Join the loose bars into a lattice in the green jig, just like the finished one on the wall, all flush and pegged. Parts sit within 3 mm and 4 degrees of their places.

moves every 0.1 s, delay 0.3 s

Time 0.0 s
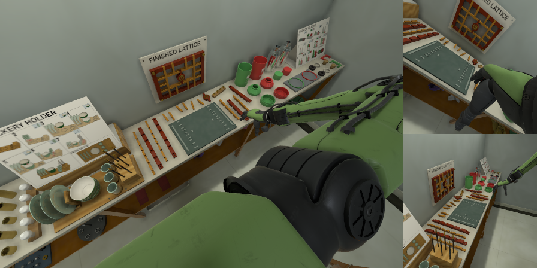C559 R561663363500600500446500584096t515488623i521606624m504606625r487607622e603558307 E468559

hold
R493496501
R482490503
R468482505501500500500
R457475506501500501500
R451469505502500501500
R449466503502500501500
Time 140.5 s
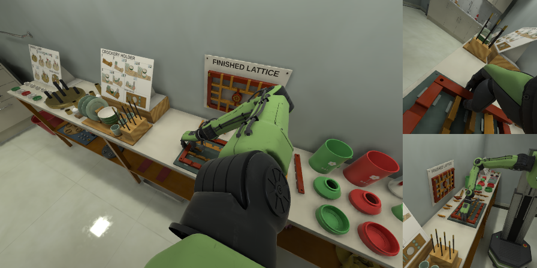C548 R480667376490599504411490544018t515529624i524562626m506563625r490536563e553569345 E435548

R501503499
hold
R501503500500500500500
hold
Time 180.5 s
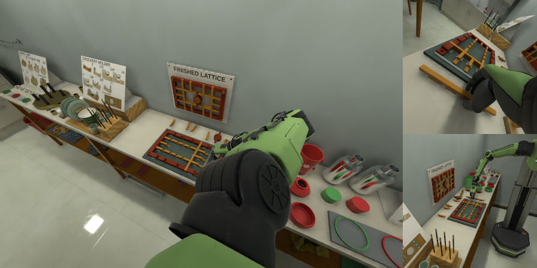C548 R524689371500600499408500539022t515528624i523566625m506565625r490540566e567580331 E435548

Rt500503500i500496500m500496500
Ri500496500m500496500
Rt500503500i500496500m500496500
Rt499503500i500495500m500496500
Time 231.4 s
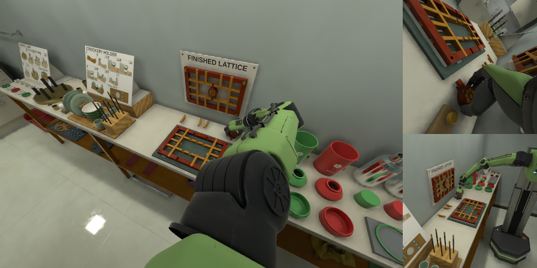C548 R547670406505596528402500517045t515516624i524576625m506576625r490535565e561577337 E435548

R499486499e500485499
hold
R500499500
hold
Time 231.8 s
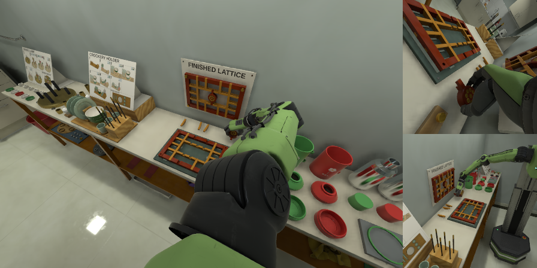C548 R547670406505596528402500517045t515516624i524576625m506576625r490535565e561577337 E435548

hold
hold
R484501499500499500500
R467502498499499499500
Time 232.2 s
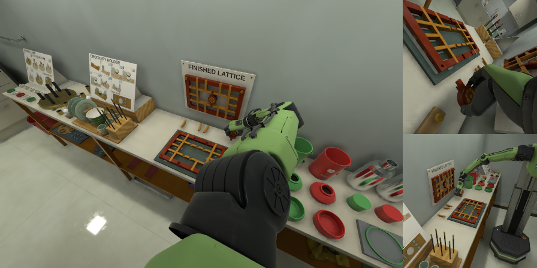C548 R547671406505596528402500517045t515516624i524576625m506576625r490535565e561577337 E435548

R450502495498499499500
R440501491498498499500
R435499487
R436498483
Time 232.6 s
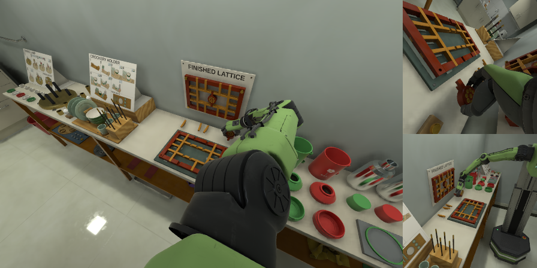C548 R540671405505596528401500516045t515516624i524576625m506576625r490535565e560576338 E435548

R438498476501500500500
R441499469502501500500
R447499460502502501500
R454498456502503502500
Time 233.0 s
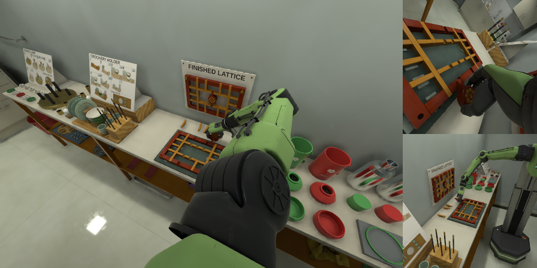C548 R515671400506596526401502515045t515516624i524576625m506576625r490535565e555570343 E435548

R468497464
R481497476500502501500
R490498487
R494499493
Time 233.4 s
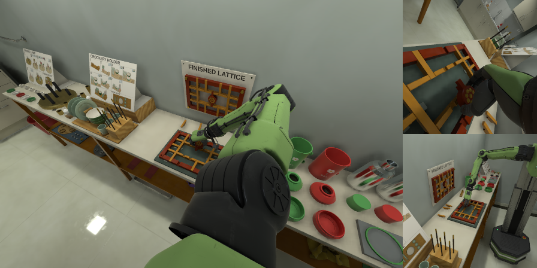C548 R492671385506596528402501518045t515516624i524576625m506576625r490535565e554568344 E435548

hold
hold
hold
R500502500
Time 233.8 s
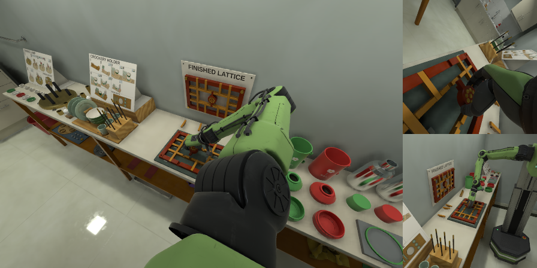C548 R487670377506596529402500520045t515516624i524576625m506576625r490535565e554569344 E435548

R499505500e500506500
R499508500e500509500
R499506500e501508499
hold
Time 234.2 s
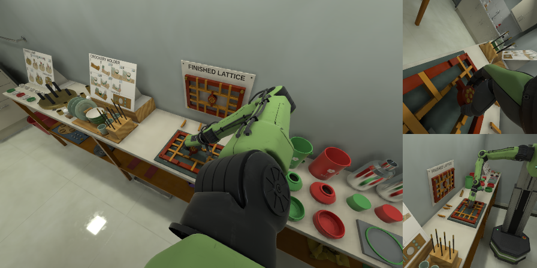C548 R487670377506596528402500519045t515516624i524576625m506576625r490535565e554569344 E435548

hold
hold
R500500499
hold
R500500499
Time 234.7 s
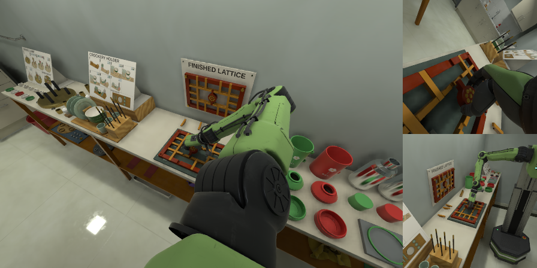C548 R487670377506596529402500519045t515516624i524576625m506576625r490535565e554569344 E435548

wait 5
R500500501
hold
R500499500
hold
hold
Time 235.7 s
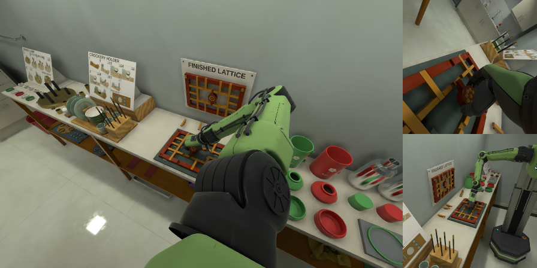C548 R487670377506596528402500519045t515516624i524576625m506576625r490535565e554569344 E435548

hold
R500502499
R500509500e500509500
R500516500e500516500
R500519500e499519500
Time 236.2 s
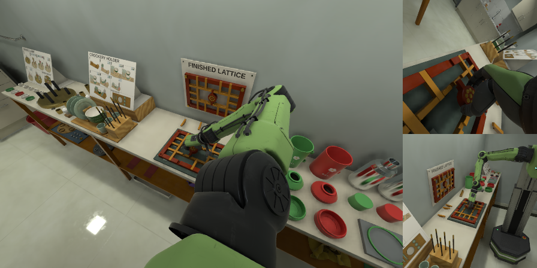C548 R487670377506596528402500519045t515516624i524576625m506576625r490535565e554569344 E435548

R499515500e499515500
R499507500
hold
hold
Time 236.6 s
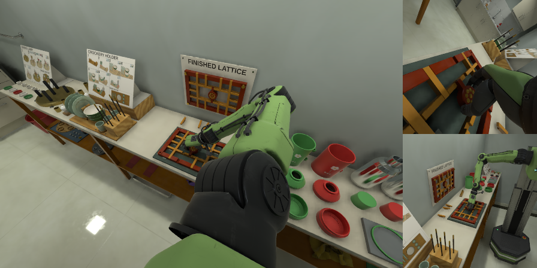C548 R487670377506596528402500519045t515516624i524576625m506576625r490535565e554569344 E435548

hold
hold
Rt501511499i499495499m500495499r500499501
Rt500499500i500499500m500499500r500500501
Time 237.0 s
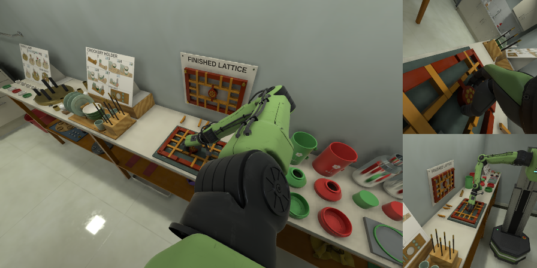C548 R487670377506596528402500519045t515516624i524575625m506575625r490535565e554569345 E435548

Rt500498500i500501500m500501500r500500499
Rt500498500i500503500m500503500r500501499
Rt500497500i500504500m500504500
Rt500493500i500509500m500508500r500501501
Ri500509500m500508500r500503501
Rt500496500i500509500r500504501
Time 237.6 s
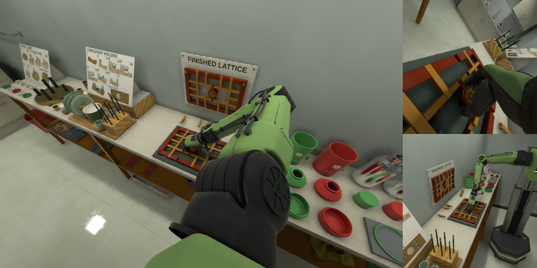C548 R487670377506596528402500519050t515513624i524578625m506578625r490535564e554569344 E435548

Ri500503500
R500497500i499500500r500502501
R500490500e499489501
R500483499i500499500e499482501
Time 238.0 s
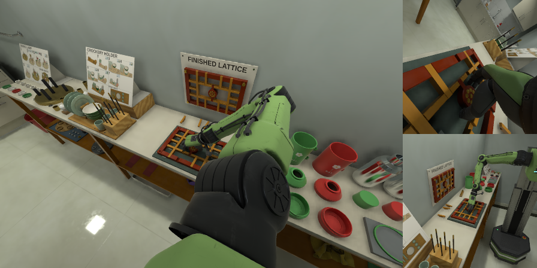C548 R487670377506596528402500519066t514506624i524588625m506586625r490539565e554569344 E435548

R500480499e500480500
R501483499e500483500
R501490500e500490500
Re500497500
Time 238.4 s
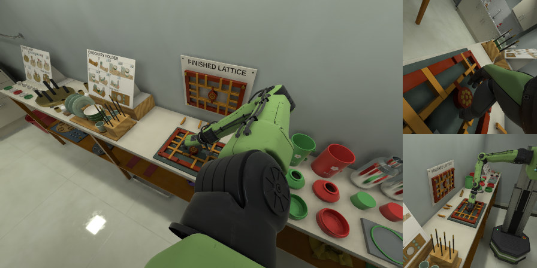C548 R487670377506596528402500519066t514506624i524587625m506587625r490540566e553570345 E435548

hold
hold
hold
hold
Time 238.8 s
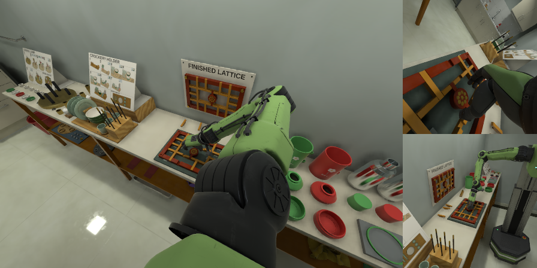C548 R487670377506596528402500519066t514506624i524587625m506587625r490540566e554569344 E435548

B505500500
B515500500
B528500500
R497501501500500499500 B540500500
B550500500
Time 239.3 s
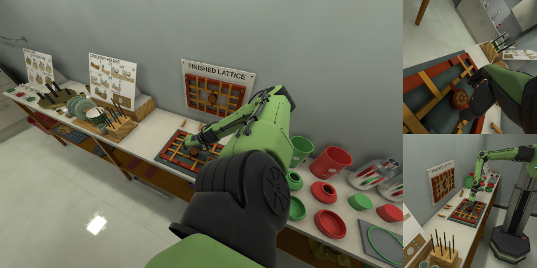C548 R486670378506596528402500519066t514506624i524587625m506587625r490540566e553569345 E435548

B558500500
B563500499
B566500499
R499501500 B566500500
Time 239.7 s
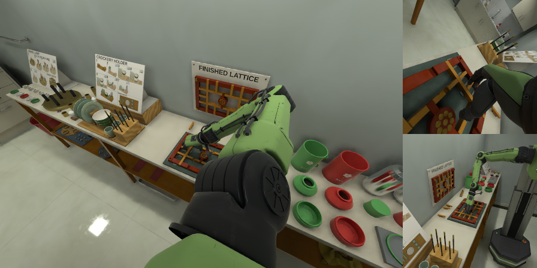C548 R487670377506596529402500519066t514506624i524587625m506587625r490540566e556569343 E435548

B563500500
B558500500
B549500500
B540500500
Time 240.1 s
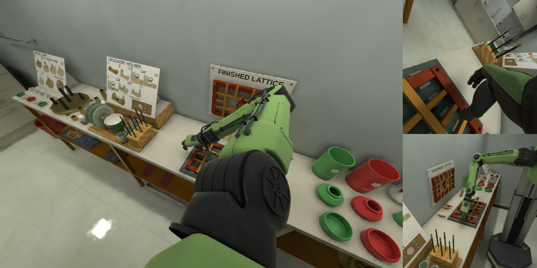C548 R487670377506596528402501519066t514506624i524587625m506587625r490540566e557568343 E435548

B528500500
B515500500
hold
hold
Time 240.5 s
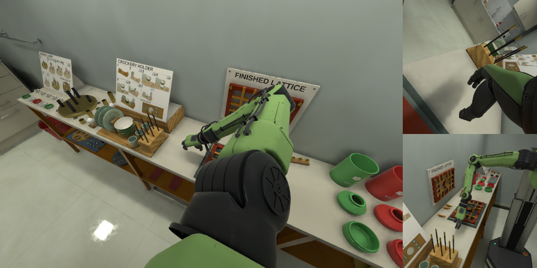C548 R487670377507596528402501519066t514506624i524587625m506587625r490540566e556568344 E435548

hold
hold
hold
hold
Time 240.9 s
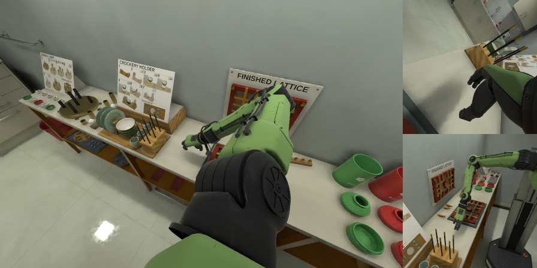C548 R487670377506596528402501519066t514506624i524587625m506587625r490540566e553568345 E435548

hold
hold
R509503512500501500500t501508500i500491500m500492500
R520505526499502499500t501512500i500487500m500488500
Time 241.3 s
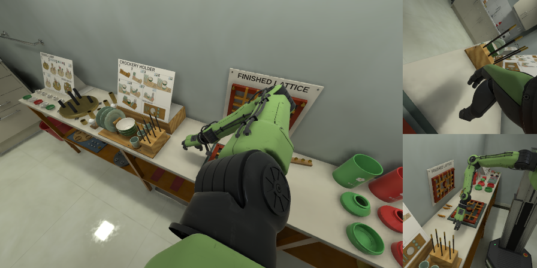C548 R487670377506596528402501519066t514506624i524587625m506587625r490540566e554568345 E435548

R533506538499504499500t500511500i500488500m500488500
R541504544499505499500t500510500i500488500m500488500
R547501546500505500500t500510500i500493500m500490500
R549496544500505500500t500509500i500495500m500495500
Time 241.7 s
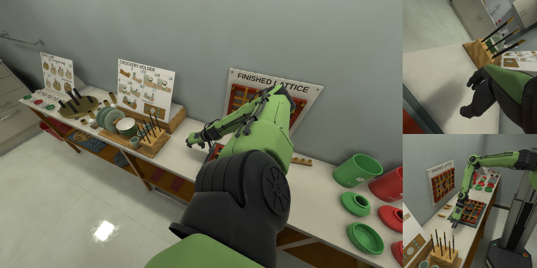C548 R492671384507596528402501521047t515515625i524577625m506577625r490540566e554568345 E435548

R551492541501506501500t500504500i500497500m500497500
R551488537501506501500t500500499i500499500
R539489526502505500500t500505498i499496499m500496499r500501499
R526492516502503500500t500502500i500499500m500499500r500501500
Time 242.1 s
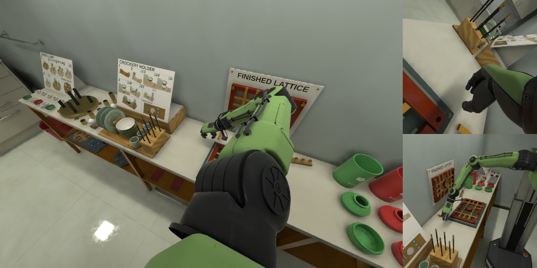C548 R512671403509596526404501528026t515526625i524568625m506567625r490540566e554569344 E435548

R513496508501502500500t500505499i500498499m500498499r500500499
R507498504t501510498i499496499m500496498r500500497
Rt500499501i500501501m500502501r500499500
R501500501i500502501m500503501r500500501
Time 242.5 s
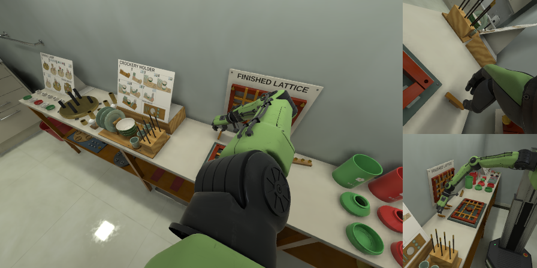C548 R527667413510596527406500534021t515529624i524565625m506564625r490541566e555571343 E435548

Rr500500502
hold
hold
hold
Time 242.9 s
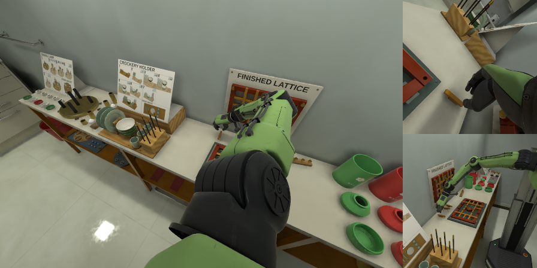C548 R528667414510596527406500535021t515529624i523565625m506565625r490540565e556571343 E435548

R500505500e500505500
R500513500e500513500
R500521500e500521499
R499525501e501524499
R499525501e501524499
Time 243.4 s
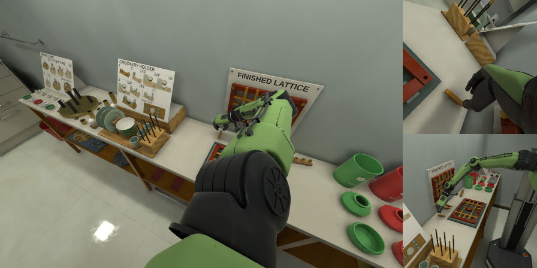C548 R528667414510596527406500535022t515528625i523566625m506566625r490540566e556570343 E435548

R500520500e499521501
R500513500e499513501
hold
hold
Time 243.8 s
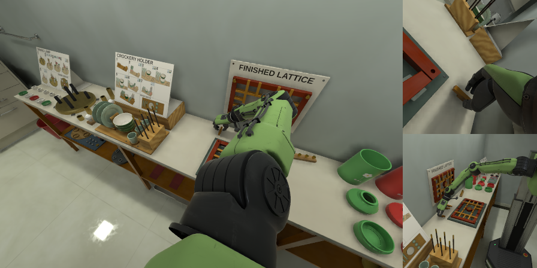C548 R528667414510596528406500535022t515528625i523566625m506566625r490540566e556570342 E435548

hold
hold
hold
Rt500507500i500495500m500496500
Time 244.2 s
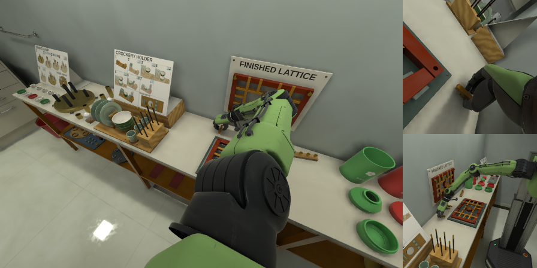C548 R528667414510596527406500535022t515528625i523566625m506566625r490540566e555571343 E435548

hold
Rt500507500i500495500m500496500
Rt500506500i500495500m500495500
Rt500505500i500495500
Rt500501499i500499500m500498500
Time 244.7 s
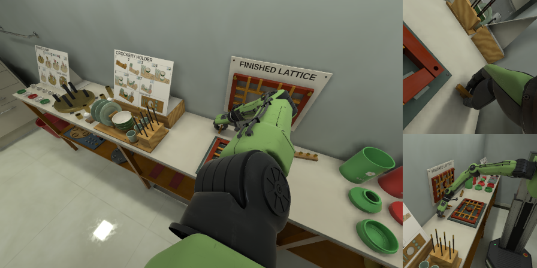C548 R528667414510596527406500535013t515534625i523561625m506562625r490540566e555571343 E435548

Rt501509497i499497499m500498499r500500499
R500500500t501517494i499493497m500494497r500500497
Rt502522492i498490496m500491496
Rr500500497
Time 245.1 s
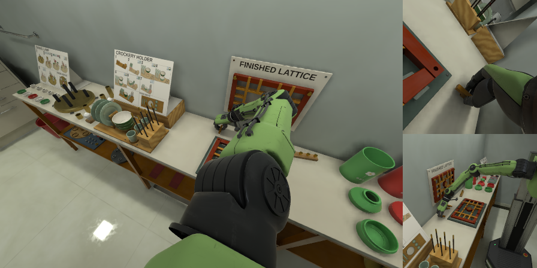C548 R528667414510596527406500535009t515535625i524559626m506560626r490540566e556571343 E435548

Ri498489496m499490495r500500497
hold
Rr500500497
hold
